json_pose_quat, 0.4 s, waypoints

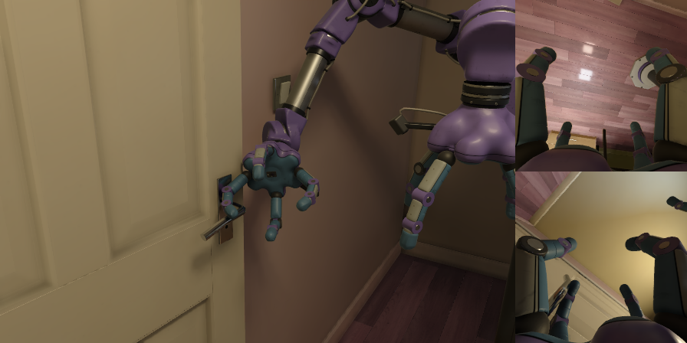R 797 -381 1052, 83 50 -23, 27 1 96, 122, tips 0 -70 179, 70 0 178, 0 71 179, -65 -12 177. L 748 -34 1102, 0 0 -100, -40 -92 0, 195, tips 0 110 179, 110 0 179, 0 -110 179, -110 0 179. Camera 1430 135 1404, -72 -61 -33, -64 76 0
{"right": {"position": [0.797, -0.381, 1.052], "rotation": [0.268, 0.431, 0.657, 0.558], "gripper": 0.122, "thumb": [0.000, -0.070, 0.179], "index": [0.070, 0.000, 0.178], "middle": [0.000, 0.071, 0.179], "ring": [-0.065, -0.012, 0.177]}, "left": {"position": [0.748, -0.034, 1.102], "rotation": [0.000, -0.979, 0.206, 0.000], "gripper": 0.195, "thumb": [0.000, 0.110, 0.179], "index": [0.110, 0.000, 0.179], "middle": [0.000, -0.110, 0.179], "ring": [-0.110, 0.000, 0.179]}}

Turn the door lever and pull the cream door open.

{"right": {"position": [0.795, -0.379, 1.062], "rotation": [0.285, 0.435, 0.640, 0.565], "middle": [0.000, 0.070, 0.178], "ring": [-0.069, -0.008, 0.179]}}
